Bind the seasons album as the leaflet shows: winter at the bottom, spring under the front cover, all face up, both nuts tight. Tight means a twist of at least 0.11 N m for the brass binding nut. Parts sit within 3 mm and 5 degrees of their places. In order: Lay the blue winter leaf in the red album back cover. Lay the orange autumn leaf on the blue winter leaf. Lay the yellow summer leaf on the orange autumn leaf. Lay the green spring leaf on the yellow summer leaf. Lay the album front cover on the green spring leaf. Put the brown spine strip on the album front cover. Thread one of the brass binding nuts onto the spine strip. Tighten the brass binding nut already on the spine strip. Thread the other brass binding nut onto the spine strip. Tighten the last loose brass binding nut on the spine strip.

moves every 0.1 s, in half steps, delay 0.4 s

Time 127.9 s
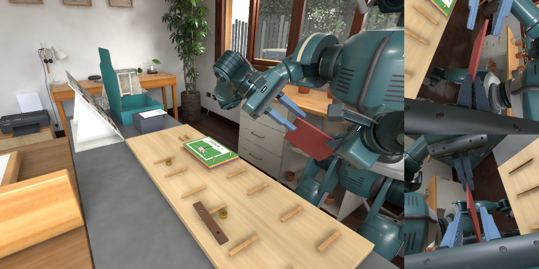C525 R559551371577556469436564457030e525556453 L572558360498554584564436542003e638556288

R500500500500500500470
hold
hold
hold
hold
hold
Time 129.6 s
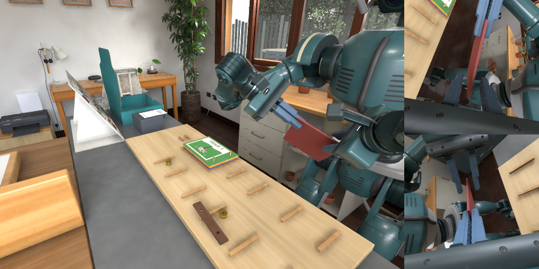C525 R559552371577556469436564457003e525556453 L572558360499554584564436542030e638556288

L501478464
R494500498499504497500 L506478455
R487506495498512495500 L514484452
R476512491495522492500 L522490453
R468516490491530490500 L528496455
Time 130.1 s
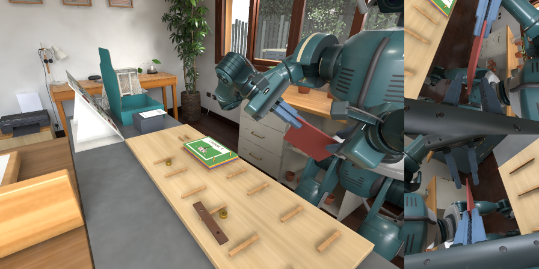C525 R559552371577556469436564457003e525556453 L573555355499554584564436542030e639554286

R462516492492534488500 L526500459501498498500
R459516495492536488500 L517502466499496497500
R455514500492536488500 L499504485500492494500
R451514505490534488500 L481506505499488491500
R451514511490534488500 L468510518500486489500
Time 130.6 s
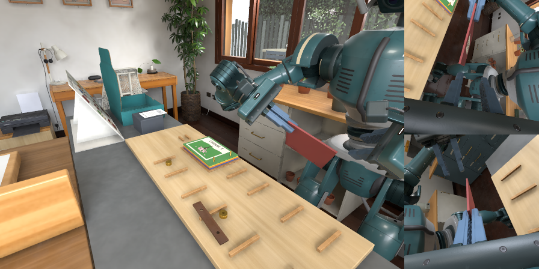C525 R553555369572549450433567468003e527560462 L578552343498554584564436542030e648551283

R450516517490534488500 L464510521501484487500
R451516522492534488500 L464508522501484487500
R450516526492534488500 L464508522501484487500
R449516532490536488500 L461508524498482489500
R451516539490536488500 L464508522498482489500
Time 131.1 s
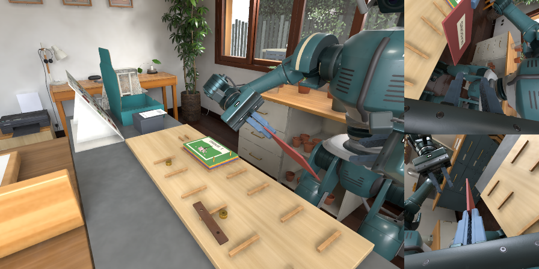C525 R541558370558538428432572483003e533563474 L574554343494554584555431548030e647551284

R452518546490534488500 L464508522501484487500
R454518549492534488500 L464508522501484487500
R456520554492534486500 L462508522500482489500
R461518558490534488500 L464508521500482489500
R461520562490534488500e566504547 L464508521501484487500
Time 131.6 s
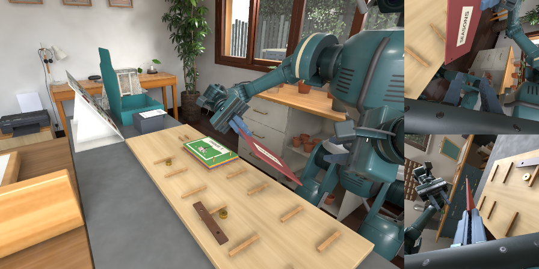C525 R527563380532524409438579499003e545563494 L564556349488555582536425556030e639552286

R463520563492534488500e569512537 L464508522501484487500
R466520566490534488500e575516533 L464510522498484489500
R469520570490536488500e579516528 L464510522498482489500
R470518572490536486500e582518521 L464508522501482487500
R472516573490534488500 L462508520501484487500
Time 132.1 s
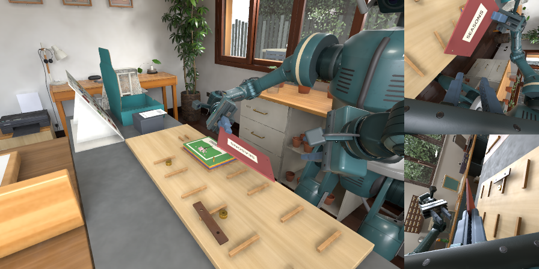C525 R517568394507516401448585510003e557561506 L555558355482557580521422559030e633552288

R474516574490534488500 L462510520500484489500
R478514575490536488500 L464508522500484489500
R480512576490536488500 L464508522501482487500
R481514576490534488500 L464508521499482487500
R482518575490534488500 L464510521498484489500
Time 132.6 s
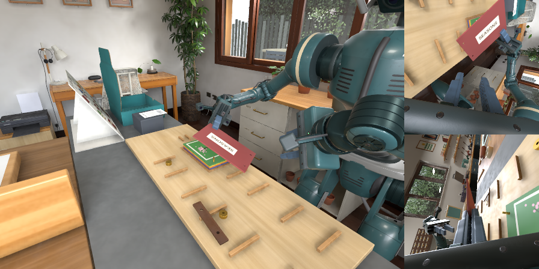C525 R508573415473508404463591518003e582566514 L544561361477560577501421561030e623551292

R484524575490534488500 L464508522500484489500
R487524568491532490500 L469508518500486489500
R491520557493526491500 L478504513501488492500
R495512536496516494500 L486502508
R497506518499508497500
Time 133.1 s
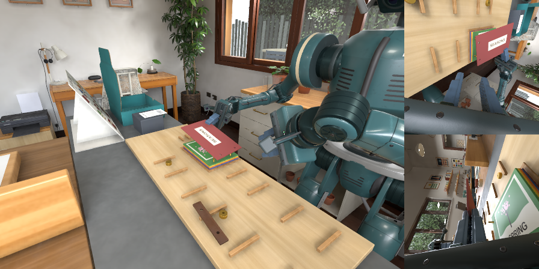C525 R503577436444506417480596520003e601569513 L534564367472563573482422560030e615549296

L497502501498498499500
R500500500
L500500500500500500500
hold
hold
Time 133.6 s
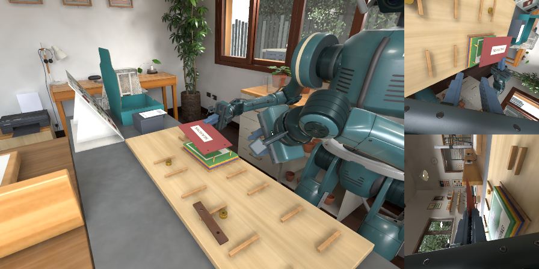C525 R501580445434506426487597519003e608570511 L530564369471564571476423559030e612548298

hold
R504500495
R510502491
R516504487499500497500
R519504484
R516506485
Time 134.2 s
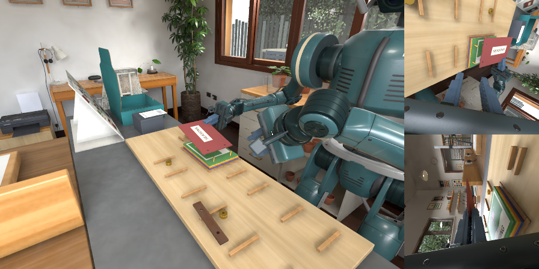C525 R502580445434506425487597519003e608570511 L530564369471564571476423559030e612548298

R512508490500500500500
R506512496
R503514499
R500514500
R498514499
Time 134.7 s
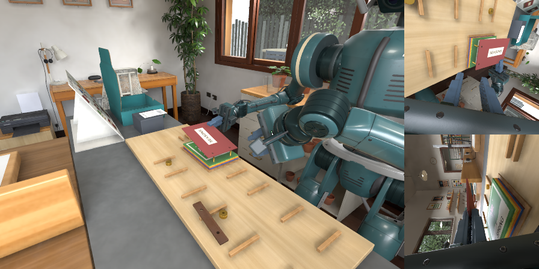C525 R506582441434507425488598519003e610570511 L530564369471564571476423559030e612548298

R498514499
R500510500
hold
hold
hold
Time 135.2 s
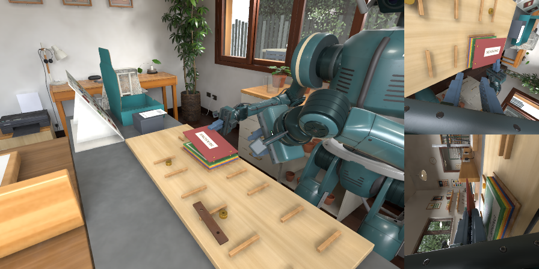C525 R506586441434507425488598519003e611572508 L530564369471564571476423559030e612548298

R500500500500500500533
hold
hold
hold
hold
R500500500
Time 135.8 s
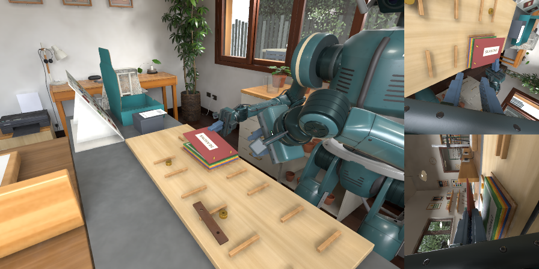C525 R506586441434507425489598519012e611573508 L530564369471564571476423559030e612548298

R499502502500500496500
R497506503499502491500 L502500501
R496508505498502484500 L504500501500498500500
R496510509496502477500 L504500501500496500500
R499510515497502475500 L503500503500496500500
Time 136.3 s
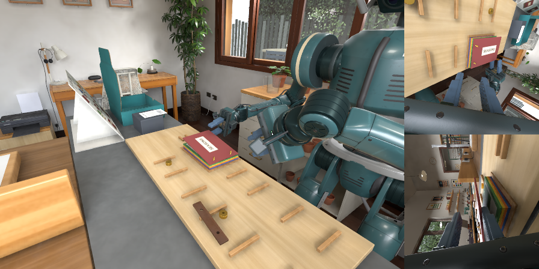C525 R506586441434507425489598519036e611572509 L530564369471564571476423559030e612548298

R502508518501502481500 L503500503500496500500
R505504521501502487500 L504500501500496500500
R507502522502502490500 L506500502500496500500
R510502525 L505500504500496500500
R513500528501500496500 L505500504500496500500
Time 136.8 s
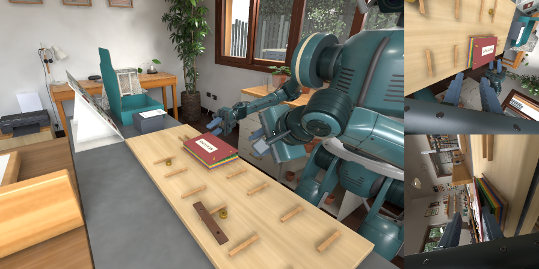C525 R505589443434517426507598517036e607563516 L531564369469564570474423559030e613548297

R512488526 L503500503500496500500
R509472516501496503500 L505500504500496500500
R507458498504492506500 L504500501500496500500
R504448478507486509500e491490507 L504500501500496500500
R501456458510480514500e479512498 L505500504500496500500
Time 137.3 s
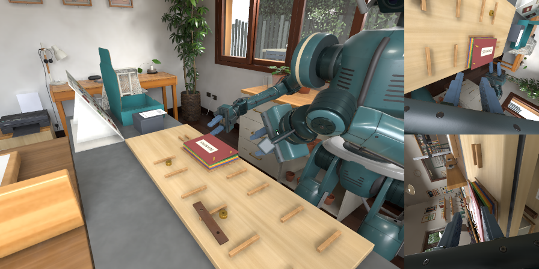C525 R507589449435522427513598518036e609559518 L532564370467564569472423558030e614548296

R499478446512476520500e468534490 L505500504500496500500
R499496440516472521500e457536488 L503500503500496500500
R500502438516472521500e449526493 L503500503500496500500
R500502438516470521500e441514497 L506500502
R500504438513470522500e434508498 L506500502500496500500
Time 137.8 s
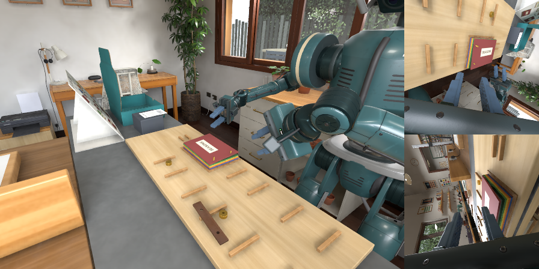C525 R509579446441521422505597523036e609556520 L534564371464564568470423556030e615548295

R498504437513470522500e432504498 L503500503500496500500
R500504438516472521500e429500494 L503500503500496500500
R500504438516472521500e427494494 L504500501500496500500
R501506441516470521500e424492490 L506500502500496500500
R501504441516470521500 L506500502500496500500
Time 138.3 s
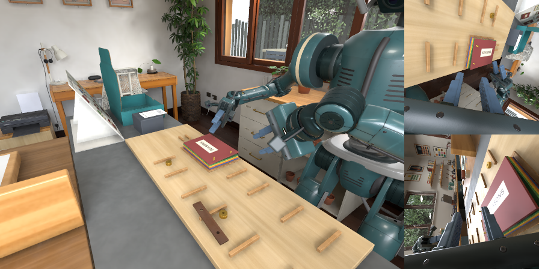C525 R509579430459522411478592533036e595562518 L535564372462564567468423555030e617548295

R499504440516472521500 L503500503500496500500
R500506438516472521500 L503500503500496500500
R501506441516470521500 L505500504500496500500
R501506442516470521500 L506500502500496500500
R499506442514472520500 L504500501500496500500
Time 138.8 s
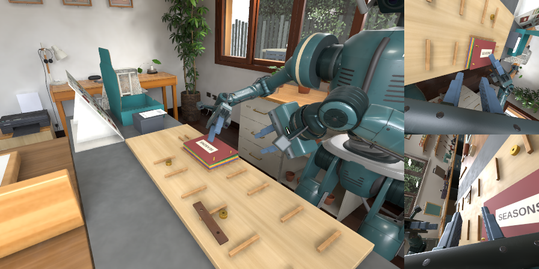C525 R509580413480529406451580535036e575561516 L536564372459564565466423554030e618548294

R499506442514472520500 L503500503500496500500
R501504441515470523500 L505500504500496500500
R501502442516470521500 L506500502500496500500
R499502442516472521500 L506500502
R499504442516472521500 L504500501500496500500
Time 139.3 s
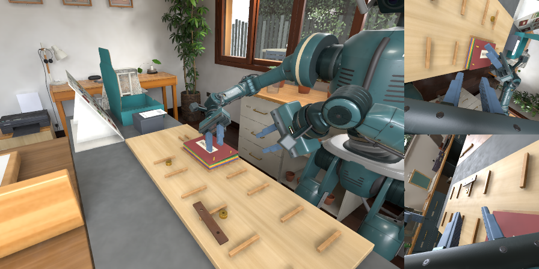C525 R509582397498539408429564529036e555558507 L537564373457564563464423553030e618548293

R498504444515470523500 L504500501500496500500
R498502444513470522500 L505500504500496500500
R498502444514472520500 L505500504500496500500
R497504445516472521500 L503500503500496500500
R498504444515472523500 L504500501500496500500
